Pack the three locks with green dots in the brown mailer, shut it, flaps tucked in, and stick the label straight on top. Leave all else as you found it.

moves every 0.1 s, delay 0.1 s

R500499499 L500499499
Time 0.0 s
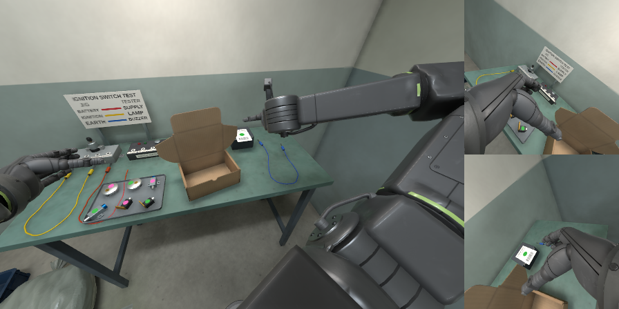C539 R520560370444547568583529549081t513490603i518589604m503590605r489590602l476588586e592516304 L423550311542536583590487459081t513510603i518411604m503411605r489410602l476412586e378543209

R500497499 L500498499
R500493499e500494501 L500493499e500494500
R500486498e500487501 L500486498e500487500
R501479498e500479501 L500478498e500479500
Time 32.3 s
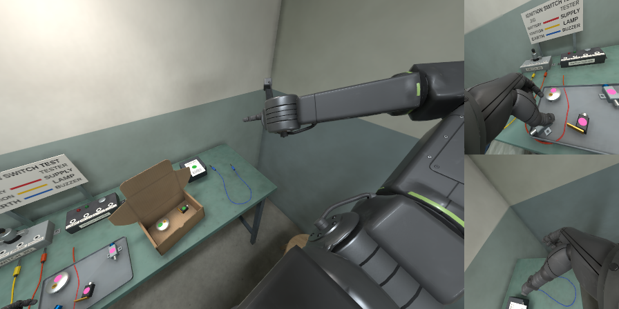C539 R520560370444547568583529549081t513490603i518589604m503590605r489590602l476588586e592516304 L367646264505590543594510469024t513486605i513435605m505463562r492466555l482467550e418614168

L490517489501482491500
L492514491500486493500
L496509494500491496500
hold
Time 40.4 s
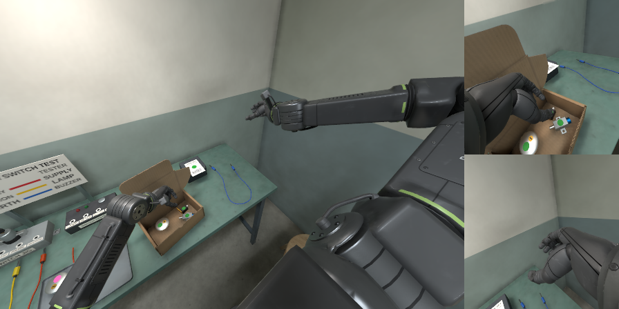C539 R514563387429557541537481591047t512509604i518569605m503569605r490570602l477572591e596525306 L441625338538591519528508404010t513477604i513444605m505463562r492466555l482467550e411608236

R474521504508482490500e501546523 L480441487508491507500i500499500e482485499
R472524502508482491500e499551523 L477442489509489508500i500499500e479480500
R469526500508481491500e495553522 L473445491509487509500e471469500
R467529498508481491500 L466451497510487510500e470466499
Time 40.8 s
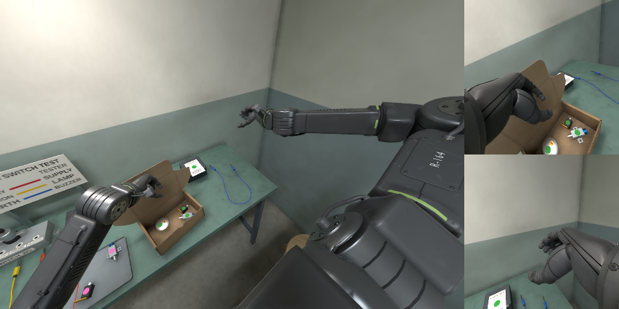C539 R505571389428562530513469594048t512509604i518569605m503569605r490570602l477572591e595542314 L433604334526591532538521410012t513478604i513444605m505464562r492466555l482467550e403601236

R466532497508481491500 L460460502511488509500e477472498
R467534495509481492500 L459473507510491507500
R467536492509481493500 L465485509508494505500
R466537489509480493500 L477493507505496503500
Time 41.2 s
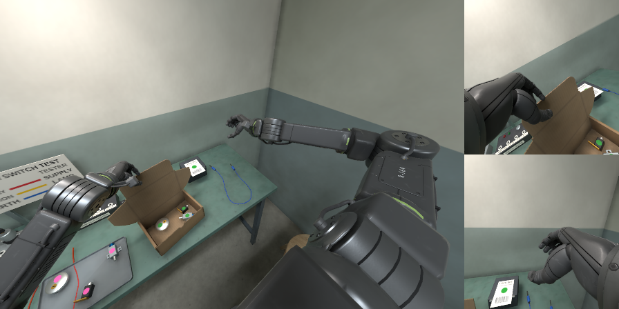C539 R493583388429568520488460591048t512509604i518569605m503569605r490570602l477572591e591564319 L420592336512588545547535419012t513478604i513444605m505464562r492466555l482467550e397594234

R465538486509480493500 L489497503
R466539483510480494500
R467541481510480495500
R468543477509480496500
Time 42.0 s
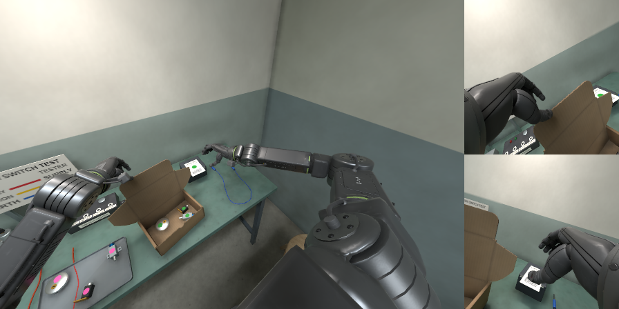C539 R470613374433574502443447563048t512509604i518569605m503569605r490570602l477572591e577577327 L415591338509587548548539421012t513478604i513444605m505464562r492466555l482467550e397594234

R474543461508479498500
R476543457507479498500
R478541456506480498500
R481535460505483499500
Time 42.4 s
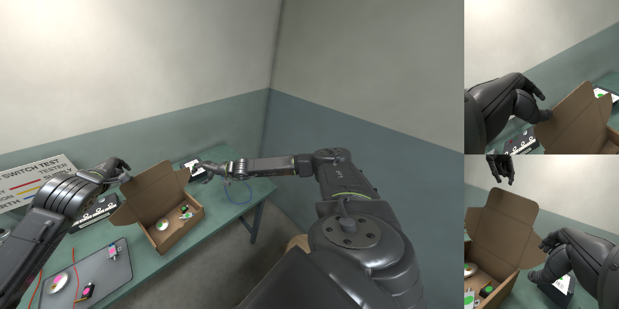C539 R461629361435576492429443541048t512509604i518569605m503569605r490570602l477572591e567578332 L415591338509587548548539421012t513478604i513444605m505464562r492466555l482467550e397594234

R485527468504486499500
R491516480
R496507490
hold
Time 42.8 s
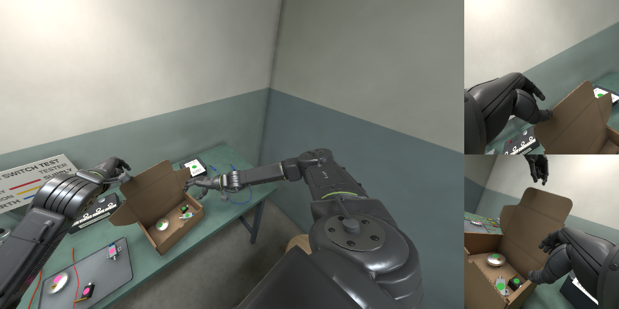C539 R456638351438577486423442527048t512509604i518569605m503569605r490570602l477572591e562580334 L416591338509587548548539421012t513478604i513444605m505464562r492466555l482467550e397594234

hold
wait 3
R500498497
hold
hold
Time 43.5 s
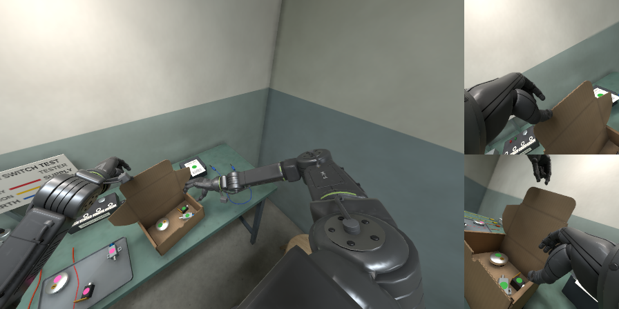C539 R456638350438577486423443527048t512509604i518569605m503569605r490570602l477572591e562580333 L415591338509587548548539421012t513478604i513444605m505464562r492466555l482467550e397594234

hold
R500505498 L501509501
R500511498 L501518503t500497500i500502500
R500515498 L502525504500501500500t500495500i500505500
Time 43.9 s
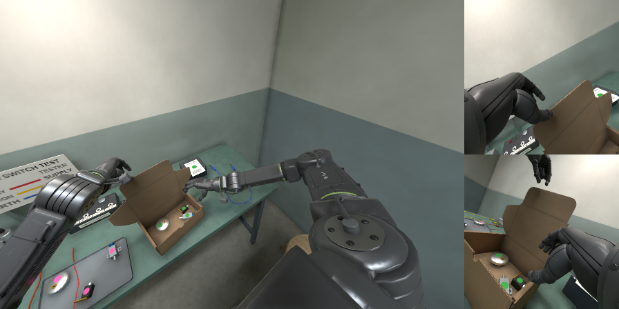C539 R456640350438577486423443527048t512509604i518569605m503569605r490570602l477572591e562581333 L416593339509587548548539421011t513478604i513444605m505464562r492466555l482467550e398595234

R500514498 L501525504
L501517502t500496500i500505500
R500503498 Lt500496500i501505500
Rt500499501 L501502498501500501500t500496500i501505500
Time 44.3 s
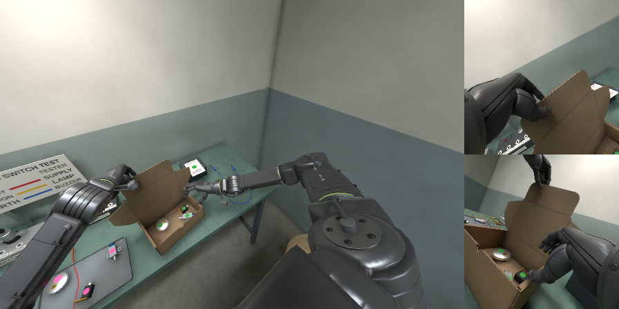C539 R456643350438577486423442527046t513510604i518569605m503569605r490570602l477572591e561583333 L416600340509587548548539421003t513472604i513450606m505464562r492466555l482467550e399598233

L502500496502500502500t500496500i501505500
Rt500498501 L505500494505500505500t499496500i500505500
Rt500497500 L507501492507500508500t499496500i500505499
Rt500496500 L510503490511500512500t500495498i501507497
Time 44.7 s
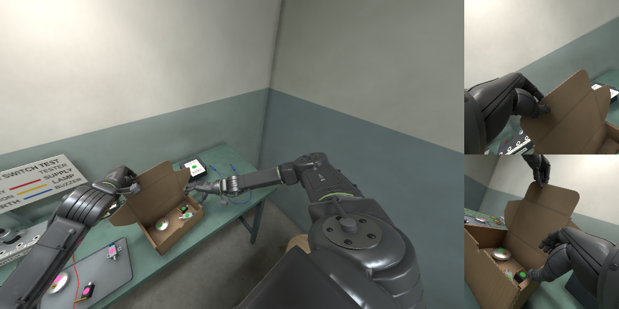C539 R456643350438577486423443527045t513511605i518569605m503569605r490570602l477572591e560583333 L417600339505585552545545423000t513469605i513454606m505464562r492466555l482467550e400600231

L511505488513499515500t502483493i504518492m500500498r500499498l500500498e506517484
Rt500495500 L512507488515500516500t504473485i506527484m500500497r500500497
L513509487515500517500t503471484i507530482l501500498
Rt499494500 L512512488515500517500i507530481m500500497r500500498l501499498
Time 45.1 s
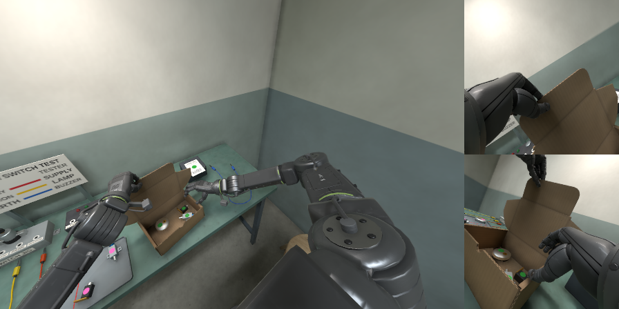C539 R456643350438577486423443527046t513511605i518569605m503569605r490570602l477572591e560583333 L421601336489575565535564432000t515465603i514455605m505464560r492466553l482467548e402606225

L513515488515500517500t501474486r500500498
Rt500494500 L511519490515500517500m500500497r500500498l500500498
L510523491516500518500t500476487r500500498l500500498e524525478
Rt501493500 L508528493515500518500e526524479
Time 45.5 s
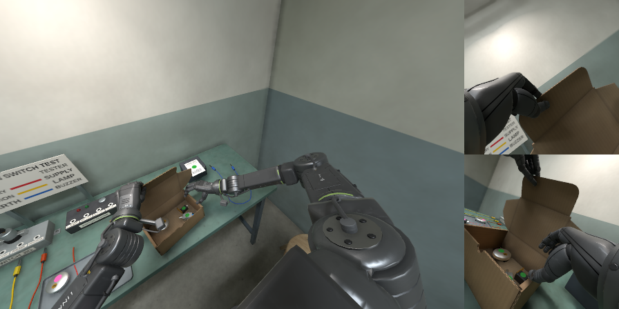C539 R455643351438577486423442527046t512511604i518569605m503569605r490570602l477572591e560583334 L425605332475558578520582446000t516462602i514454606m505463556r492466550l482467546e409615218

L506531495515500517500t499479488m500500498r500499498l500500498e527522481
L504533497514500517500e525518486
L502532498514500517500t499483492i505525487l500500499e518512493
Rt500493500 L501527498511500513500t500493497i502509497m500500501r500501500l500500501
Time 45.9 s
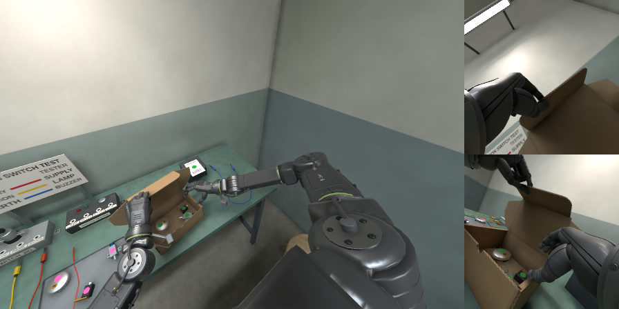C539 R455643351438577486423442527047t513510605i518569605m503569605r490570602l477572591e560583334 L426614331465536586502593462000t515464603i514454605m505463555r492465548l482467544e417621213

L500521497507500508500t501498499i500499500r500501501
Rt500492500 L498517498503500504500t501499499i499498500
L495514500t501498499i500501499
L493513503t500499499i500503499
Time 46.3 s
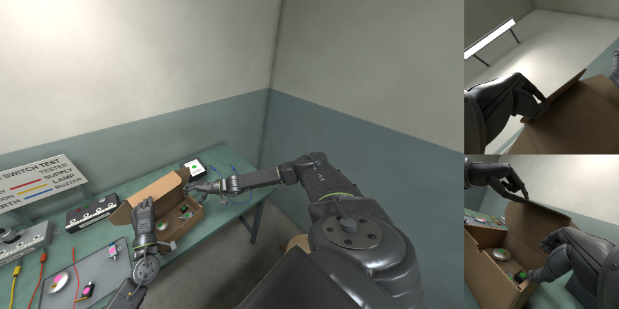C539 R456643351438577486423443527047t513510605i518569605m503569605r490570602l477572591e560583334 L426620330463527589494595468000t515464603i513448607m505463556r492466549l482467545e418622213

L492512504t500502500i500501499
Rt499492499 L492511504t499511501i500496499m500500502r500500502l500500501
Lt499508501i501501498r500500503l501501502
L503495495499500499500t498511501i500498498m500499503r500500503l501501502
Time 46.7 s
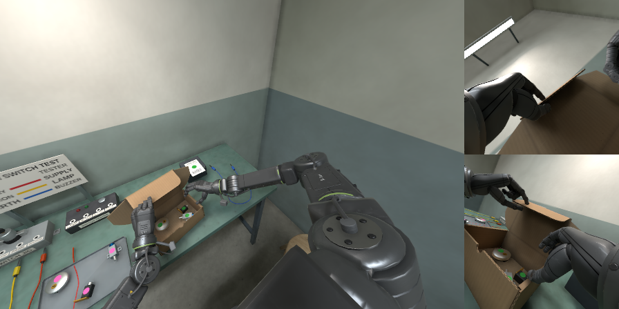C539 R456643350438577486423442527047t513510604i518569605m503569605r490570602l477572591e560583333 L424624332463527589494595468007t514472604i513442606m505463557r492466551l482467546e417621214

Rt499492500 L512479487498500498500i500500498m500499503r500499503l501501502
L517462483497500497500m500500502r500500503
Rt499492500 L517453482497500497500m500500502r500500502l500500501
Rt499492500 L521460480498500497500i500502500l500500501
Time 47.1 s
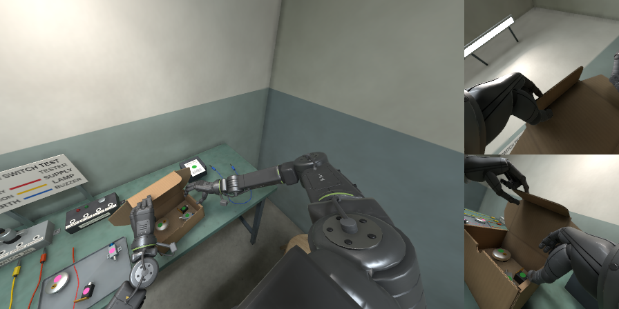C539 R456643350438577486423442527048t513509604i518569605m503569605r490570602l477572591e560583333 L429614327463532588497594465014t513479604i513441604m506463560r492466555l482468548e419623209

L525474478498500497500i500501501r500500501
L520488482m500500501l500500501
hold
hold
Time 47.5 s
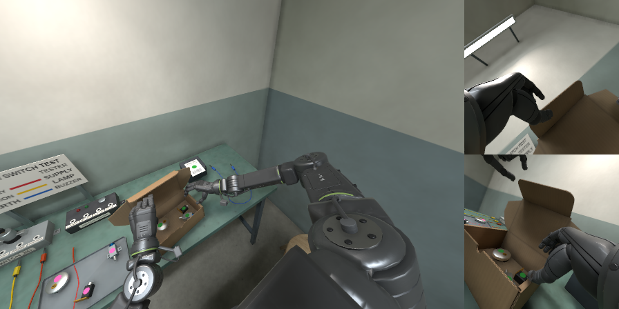C539 R456643350438577486423442527048t513509604i518569605m503569605r490570602l477572591e560583334 L436607321464534587500593463014t513479604i513442605m506463562r492466555l482468549e422625205

Lm500501501l500499501
hold
Rt499492500
Lt499504501i500496501m499500503r500500501
Lt499513502i500485502m499496518r499501511l501502504
L500500499t500523501i501477500m498477536r499494531l501500522
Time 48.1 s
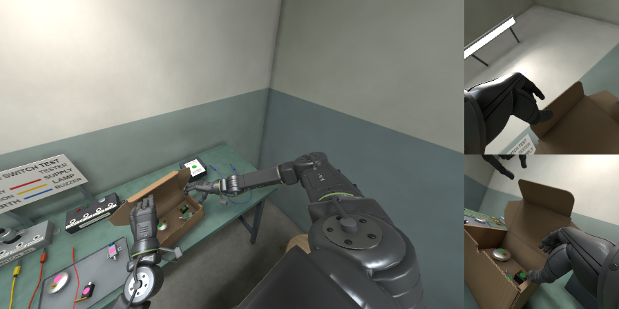C539 R456643350438577486423443527048t513509604i518569605m503569605r490570602l477572591e560583333 L436607321464534587499593463017t513481605i513439606m505464565r492466557l482467551e422625205

Lt500526499i503479499m497456537r497462544l497479538
Lt501519497i505484497m499456522r499448534l493450531
Lm501470506r499457513l494450513
Lt500504499m501485500r500477500l497467496
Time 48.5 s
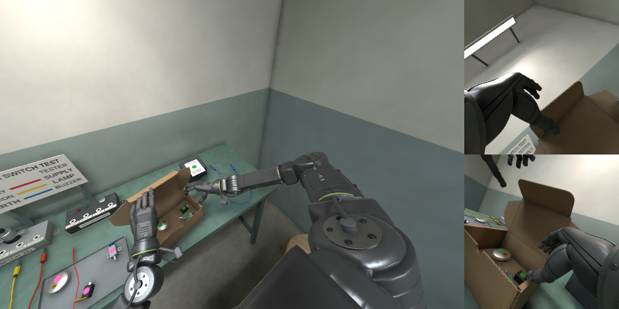C539 R456643350438577486423443527048t513509604i518569605m503569605r490570602l477572591e560583333 L436607321464534587499593463078t513508604i516414605m503420606r490426604l477434592e422625205

Lr500489498l500487495
hold
Rt499498500i500497500m500498500r500497500l500496500 L499499499t500493501i500501500m500502500r500501499l500499500
R500499499t500507500i500491500m500492500r500492500l500490500 L493499498500500496500t500488501i500506500m500508500r500509500l500505503
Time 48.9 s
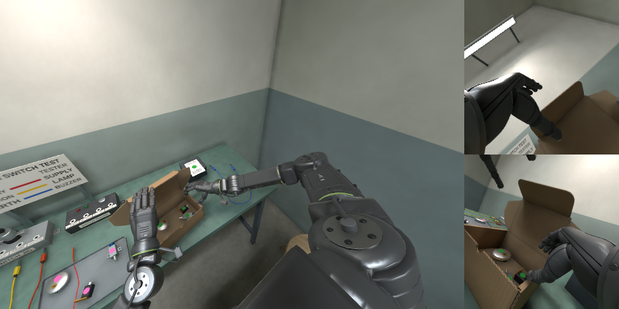C539 R456643350438577486423443527047t513509604i518569605m503569605r490570602l477572591e560583333 L436607321464534587500593463081t513510603i517415605m503411606r490410602l476413586e422625205

R501495499501500501500t500511500i500488500m500489500r500488500l499488500 L484498496500500491500t500487501i500509500m500511500r500512500l500509505e492496497
R501489501501500502500t500511500i500493500m500490500r500495500l500494500 L474498494500499485500t500488500m500511500r500512500l501510504e490495494
R502484502500501502500t500503500i500496500m500496500r500495500l500496500 L467497493500498481500t500488500i500508499m500511500r500511500l501510503e489494492
R504480505498503503500t500503500i500498500m500498500r500497500 L466498492500498479500t500487500i500509500m500512500r500512500l500510501e490495491
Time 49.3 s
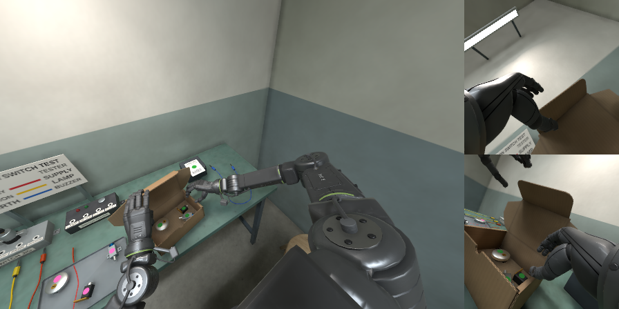C539 R456641351437576486423442527026t513520604i518559605m503558605r490560602l477561591e562582333 L430607320468538587511592463058t513494605i517425606m504423606r490424602l477423591e419623203

R506479508494505503500t500503499 L466499491499497479500t500486500i500510500m500512500r500512500l500512500
R508478512488508504500t501514496i500493498m500496499 L467502491499497478500i500511500m500512500r500512500l500511500
R509478516483511504500t500503500i500499500m500499500 L468503491499497478500t500497500i500511500r500505500l500505500
R511478519477515505500t501511497i500495499m500497499 L469505492498497478500t500497500i500506500m500506500r500505500l500505500
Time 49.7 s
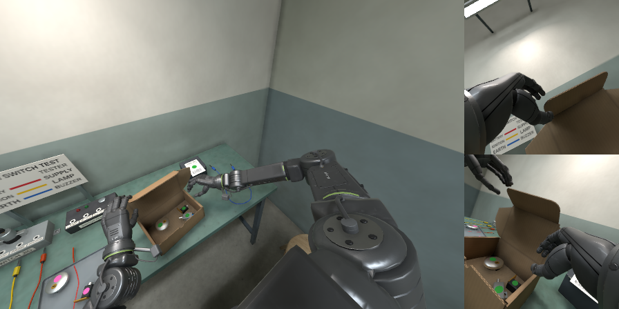C539 R458633354433573484428442537015t513527603i518554604m503555604r490557602l477559591e566579333 L418607318477547585536586463029t513480605i517438606m504438606r490439602l477438592e416621200

R512479521471517506500t499494502i500503501m500501501 L470506491498496479500t500497499i500503499m500502499
R514480523464520508500 L472507491498496479500t501486497i500507498m500504499
R514482524459522510500m500502501 L474509491498496479500t500497499i500503499m500502499e489493494
R514484524454523512500 L475509492497496479500t501492498i500506499m500503499
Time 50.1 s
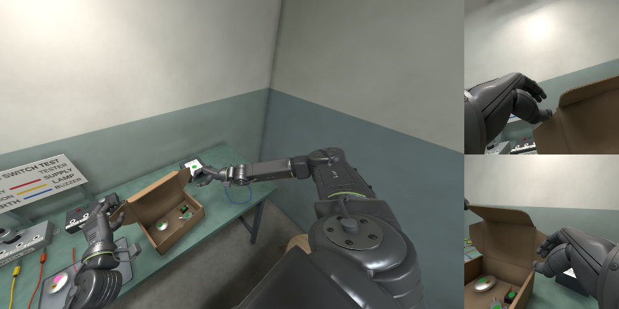C539 R462626362423559475444457571019t513524604i518556605m503556605r490557602l477559591e570577331 L408610315487553584558572463015t513472603i517446604m504443605r490443602l477441592e413619197

R514487522451523513500 L477509493497495479500t499507502i500497501m500500501
R513489520449523515500 L479510493497495479500m500499501
R511492516448523517500 L481511494497495479500
R508495510447522519500 L482510494497496479500
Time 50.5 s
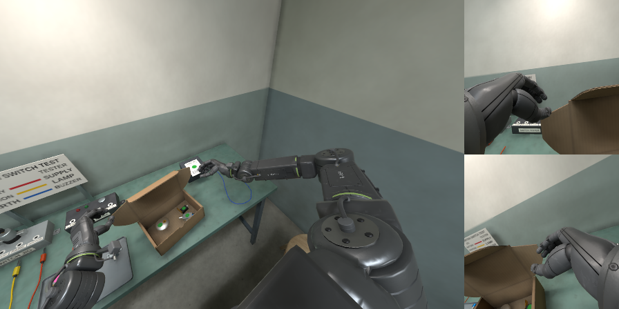C539 R466620370408528472471502596022t512522605i518556605m503557605r490557602l477559591e574577330 L400614313497558581577553464020t512477605i517444605m504444605r490443602l477441592e410617195

R505498505447520519500e503503497 L484510495497496478500
R503501501446519520500e500502499 L486509496497496478500
R501502498446518520500 L489508497497495478500
R500503496446518520500 L492506498497496479500
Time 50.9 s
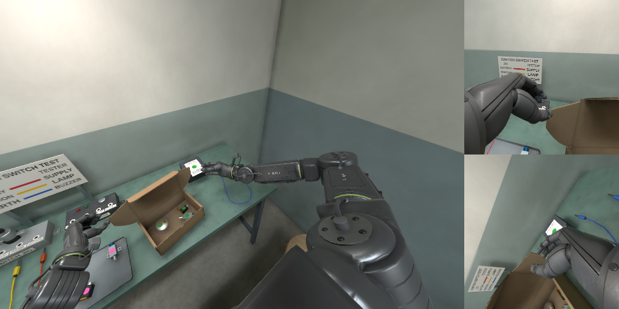C539 R468619373401491490487558580022t512522605i518556605m503557605r490557602l477559591e575578329 L395618312509560579590529467022t512478605i517444605m504443605r490443602l477441592e407615196

R499502495447518520500 L494506499497496479500
R499501495447519520500 L496504500497497482500
R499500494447519521500 L498502500498497485500e494496506
R499499494448518521500
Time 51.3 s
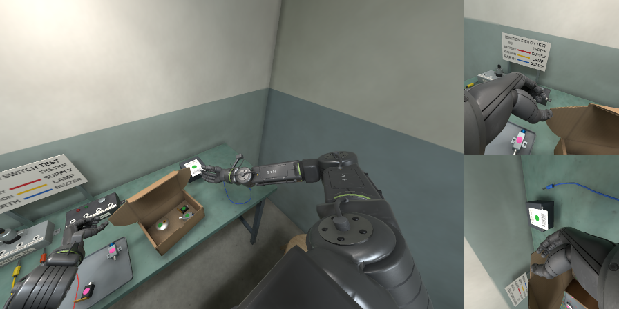C539 R468619373408471526480592533022t512522605i518556605m503557605r490557602l477559591e575578329 L393620312520559578595506471022t512478605i517444605m504443605r490443602l477441592e406614197

R499499494448518520500 L500500499499499496500
R498498495449518520500
R498497495449519519500
R497496496450519519500
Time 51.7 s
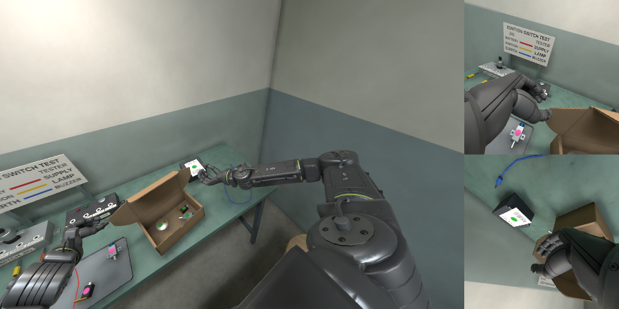C539 R468619372425478562458588480022t512522605i518556605m503557605r490557602l477559591e575577329 L393620312523559577596500472022t512478605i517444605m504443605r490443602l477441592e405614198

R498496497450519519500
R498496497451520519500
R498495498451520519500
R498495498451521518500
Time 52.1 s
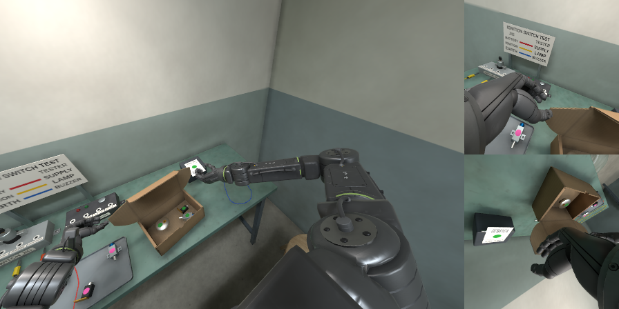C539 R468619372445509583431552449022t512522605i518556605m503557605r490557602l477559591e574576330 L393620312523559577596500472022t512478605i517444605m504443605r490443602l477441592e405614198

R498495499451521518500
R499495500451522518500
R499495501451522518500
R499496502451523518500
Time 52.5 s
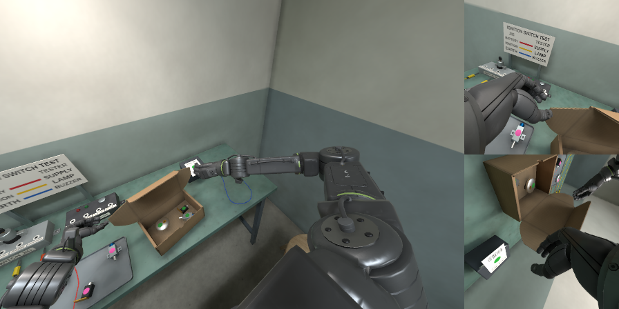C539 R468618372461548578411503454022t512522605i518556605m503557605r490557602l477559591e574574331 L393620312523559577596500472022t512478605i517444605m504443605r490443602l477441592e405614198

R498496503451524518500
R496496505450524518500
R494497506450525518500
R491498508449525518500e488503505
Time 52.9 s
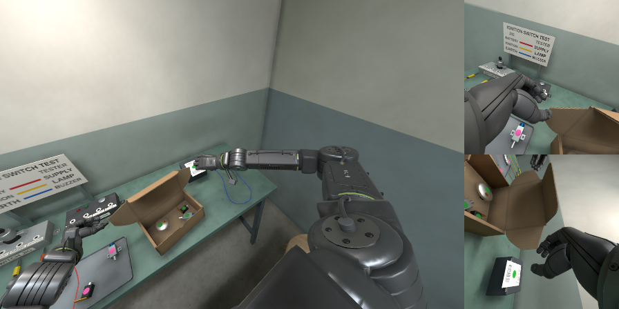C539 R467618373465580549407465492022t512522605i518556605m503557605r490557602l477559591e572575331 L393620312523559577596500472022t512478605i517444605m504443605r490443602l477441592e405614198

R489499509449526518500e486505505
R488500511449526518500
R487501511450526518500
R487502511452525516500
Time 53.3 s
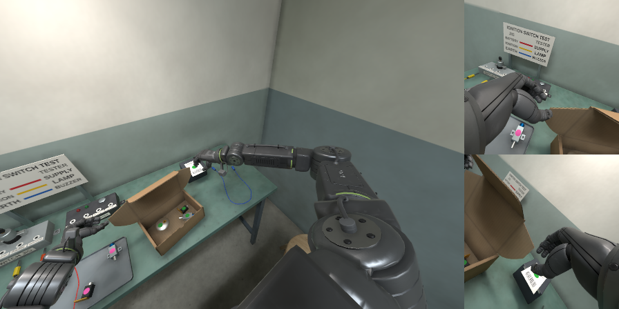C539 R463619375455589506422457546022t512522605i518556605m503557605r490557602l477559591e567577333 L393620312523559577596500472022t512478605i517444605m504443605r490443602l477441592e405614198

R487502510456523515500
R487502509462520513500
R488503509467517512500
R489502508473514510500
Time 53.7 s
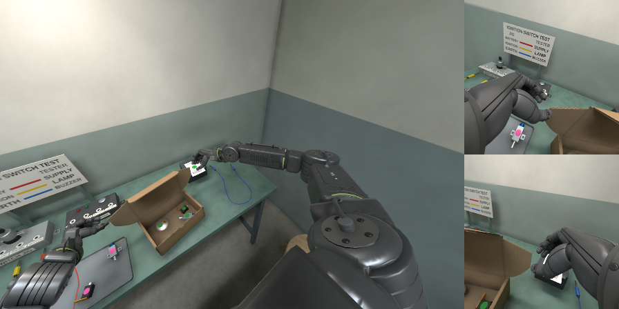C539 R457620378437574476446480582022t512522605i518556605m503557605r490557602l477559591e562582333 L393620312523559577596500472022t512478605i517444605m504443605r490443602l477441592e405614198

R491502506479511508500
R493501503485508505500
R495500502491505503500
R497500500495503502500
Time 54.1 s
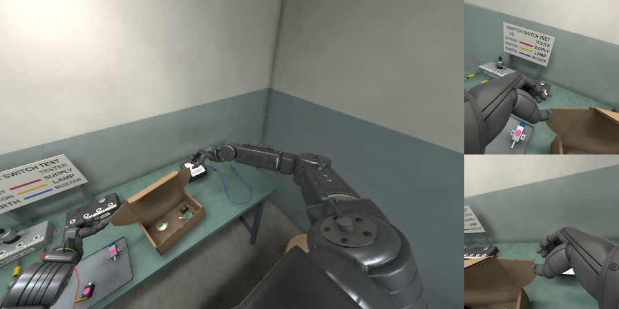C539 R454620380427561468458498591022t512522605i518556605m503557605r490557602l477559591e558584334 L393620312523559577596500472022t512478605i517444605m504443605r490443602l477441592e405614198

hold
hold
hold
R496503494 L504504504
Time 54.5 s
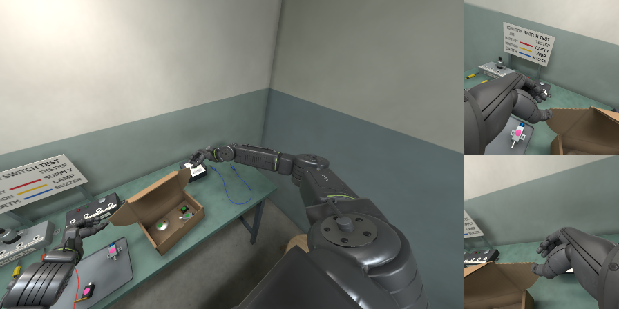C539 R453620381426558467460500592022t512522605i518556605m503557605r490557602l477559591e558584334 L393620312523559577596500472022t512478605i517444605m504443605r490443602l477441592e405614198

R491508490t500504500i500498500m500497500r500497500l500498500 L507508510t500495500i500503500m500503500r500503500l500503500
R487512486t500506500i500496500m500495500r500495500l500495500 L509512515t500493500i500505500m500505500r500506500l500505500
R487512487m500495500r500495500 L509512515t500493500i500505500m500505500l500505500
R490508490t500505500i500496500m500495500r500494500l500496500 L507509510500501500500t500493500i500505500m500505500r500506500l500505500
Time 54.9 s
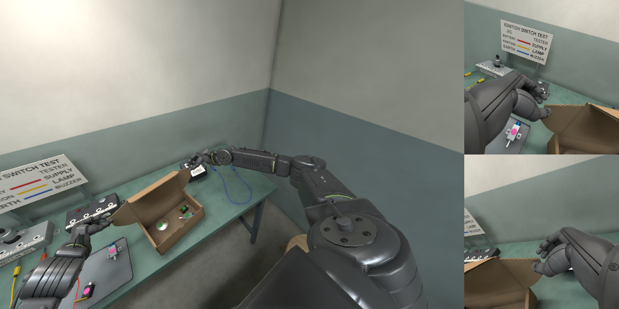C539 R449624377426559467460500592013t512527605i518553605m503552605r490553602l477555591e556586333 L396624316523559577596500472012t512472605i517448605m504448605r490448602l477446592e408616202

Rt500505500i500496500m500495500r500494500l500496500 Lt500494500i500505500m500505500r500506500l500505500
Rt500505500i500496500m500494500r500494500l500496500 Lt500494500i500505500m500505500r500506500l500505500
R500499497t500500499i500496500m500494500r500500499l500496500 L502499498t500499500i500506500m500506500r500501499l500505500
R503500494500502500500t500499499i500496500m500494499l500496500 L505500496501498500500i500506500m500501499l500505500
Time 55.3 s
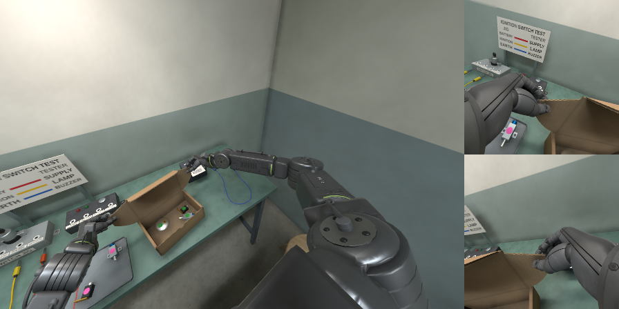C539 R448625376426559467460500592005t512530605i518549605m503546606r489549603l477550591e555587333 L397625318523559577596500471003t512468606i517454606m504452606r490452603l477452592e409617203

R506500490500504501500i500495500m500499499l500496500e509499499 L510500495502496499500t501491497i500502499m500502499r500502499l500505500
R508500486499506502500i500495500l500496500 L514500493503494499500t502482494i500505497m500503498r500501500
R508500484499507503500i500498500m500498499l500495500 L516500493503493499500t503476490i499509495m500506497r500502499
R507500482499509503500t501508498i500498498m500495499l500495500 L517500494503491499500t503476490i499510494m500507497r500503499
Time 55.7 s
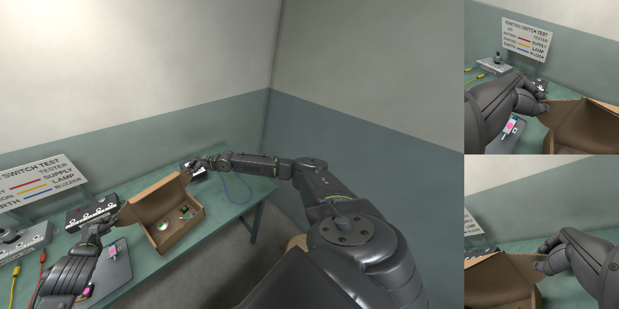C539 R450625373423557472465500594003t512529604i518543605m503546605r489550602l477545592e559588331 L401625316519557580597500477000t512465605i517456605m503452606r489451602l476457592e414620202

R507500482499511503500t502516495i499494497m500494498r500498500 L518501494503489500500m500509496l500501500
R506500481499512503500t503519492i499493496m501493496r500497499 L519501495503487499500i500511495
R505500480499513503500t504516493i499492496m501491495r501496499 L521501497503486499500t504479491m501509496r501505498e532514509
R502501479500514503500t504514495i500491496m501489495r501495498l500499500 L521501500504486499500
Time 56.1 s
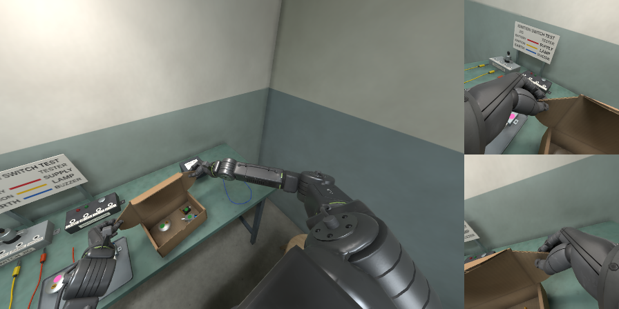C539 R453625367418555482478500598000t511535602i517544604m503546606r489550602l477541591e563598324 L406625314507555583600500491000t512464605i518455605m503453605r489451602l476457592e423625203

R500501478500514504500i500489495e498533472 L521501502504486500500
R498502478500514504500 L520502503504486500500i498514494m501506498r501500500
R497502478499514504500r500497499 L520502504503486500500
R495503478499514503500 L520503505503487500500t501479490i499513495m500504498r500499501
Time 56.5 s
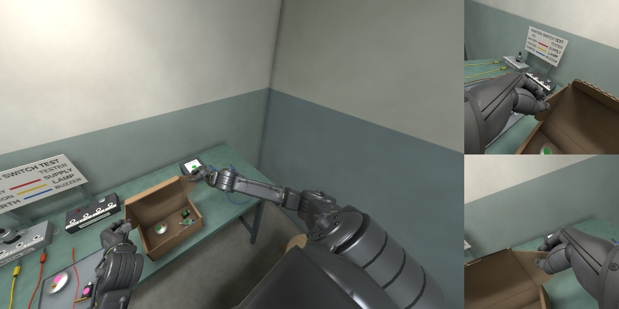C539 R453625361414551497496499600000t511534603i518543604m503545606r490549602l477540591e563609314 L412625315492551586600500509000t514465605i516453606m504454605r490454601l476458592e435629208

R494504478500513503500 L521504506503488500500
R492505478500512503500 L520505507503489500500t500479491m500506497
R492507478500510503500 L520506507503491500500t499480492m501508497r500501500
R496510481500507503500 L518509503504494500500t498481492m501510496
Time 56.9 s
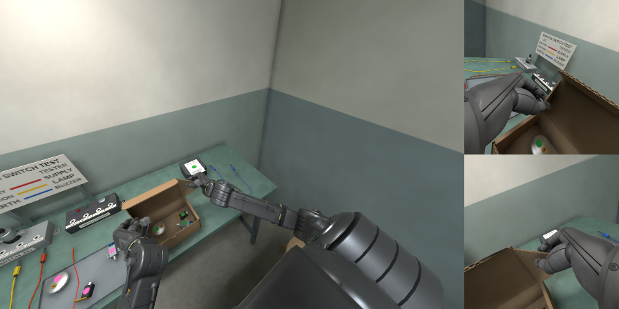C539 R452626356413548510511499599000t511535603i518544604m503546606r490549602l477538591e558618304 L418626317478548585597501525005t515465605i517446608m503450607r490454602l476458592e445630214

R501513483500503504500t505513495m501488494 L516512497504498500500
R506517485500500505500 L515516493505501500500t497480491i500522492m501510495r500501500
R507522486500499505500 L514519491505503500500e501503482
R508525488500499505500 L513521491506503501500t497479491m501507497e499502482
